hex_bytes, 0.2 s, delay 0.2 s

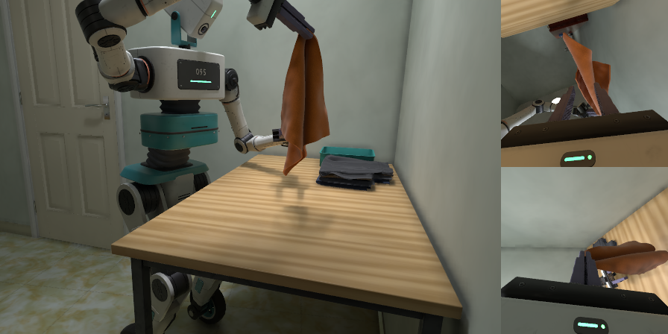R 143 -151 904, 74 42 52, -35 91 -24, 3. L 133 119 1062, -10 -20 -97, 99 -13 -8, 48. Base. Camera 1120, 0 22 98, 100 -2 0

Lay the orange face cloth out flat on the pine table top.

7CF7F77FF8147847B5FF58227C98297E07C9783A60800800800
